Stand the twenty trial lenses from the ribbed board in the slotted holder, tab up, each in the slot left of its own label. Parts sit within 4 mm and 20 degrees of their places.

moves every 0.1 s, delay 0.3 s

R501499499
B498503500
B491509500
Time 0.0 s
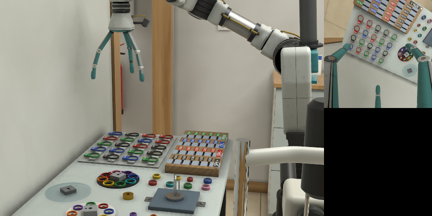C514 R466568631500600500473500404175t500404700i583548700m417548700e536511689

B482518500
B473528500
B465537500
B459543500
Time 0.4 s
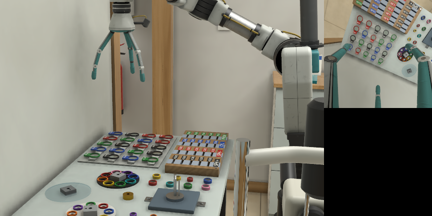C514 R468569628500600499473499404175t500404700i583548700m417548700e538511684

B455547500
B453549500
B452548500
B454546500
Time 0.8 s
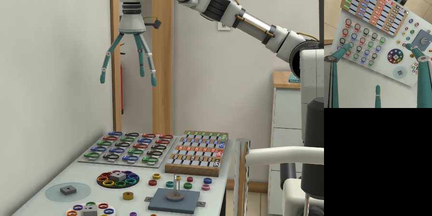C514 R479569606500600500473500404175t500404700i583548700m417548700e548511663

B458543500
R501499502 B463538500
B470530500
B479522500
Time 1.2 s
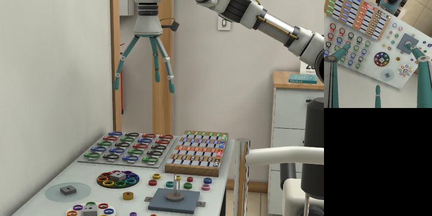C514 R492568582500600500473500404175t500404700i583548700m417548700e562511641

B488513500
hold
hold
hold
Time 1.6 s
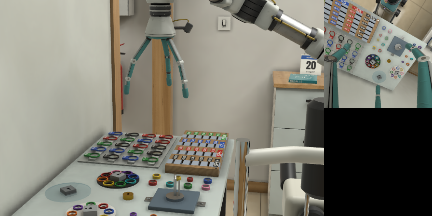C514 R498568569500600500473500404175t500404700i583548700m417548700e568511629

hold
hold
hold
hold
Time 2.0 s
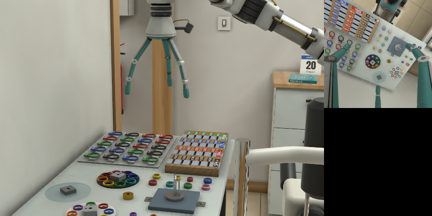C514 R499569571500600500473500404175t500404700i583548700m417548700e569511629

hold
hold
hold
R497503502500501501500t500502500i498499500m502499500
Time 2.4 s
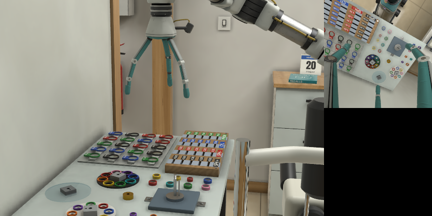C514 R498569570500600500473500404175t500404700i583548700m417548700e568511629

R493507507500502503500t500508500i493496500m507496500
R485514514499504505500t500512500i490494500m510494500
R479520521499506507500t500511500i490495500m510495500
R474525527498508508500t500511500i491495500m509495500
R470528529498509509500t500511500i491495500m509495500e499515522
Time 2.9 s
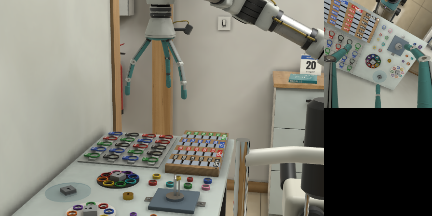C514 R496570572498600500472499404162t500413700i576544700m424544700e568512631

R469529530498509510500t500511500i491494500m509494500
R469530530499509511500t500511500i491494500m509494500
R469530530500509511500t500511500i490494500m509494500
R469530530500509511500t500511500i490495500m510495500
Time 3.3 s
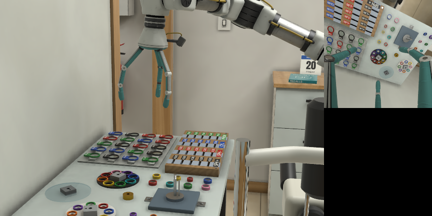C514 R486579581489599498463494407133t500428700i564537700m436537700e568517638

R469531529500509510500t500511500i490495500m510495500e499518515
R469530529500508510500t500511500i490494500m510495500
R469531529500509510500t500511500i490494500m510494500
R469530529500509511500t500512500i490494500m510494500
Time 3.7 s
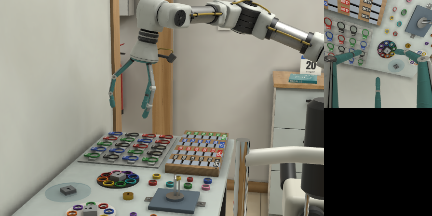C514 R475589591477597499455489411104t500442700i551530700m449530700e568522644

R469531529501509511500t500512500i490494500m510494500
R469530529501509511500t500512500i490494500m510494500e496521507
R469531528502509511500t500512500i489494500m511494500e495520503
R468531528502509511500t500513500i489494500m511494500
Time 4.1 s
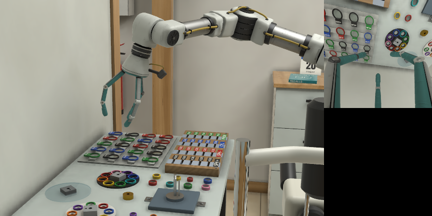C514 R464599601467594502448483416074t500458700i538522700m462522700e567529648

R468531527502508510500t500506500i489494500m511494500
R468531525501507509500t500506500i495497500m505497500
R468531520501505507500t500501500
R469532516501504505500t500509498i492495497m508495497
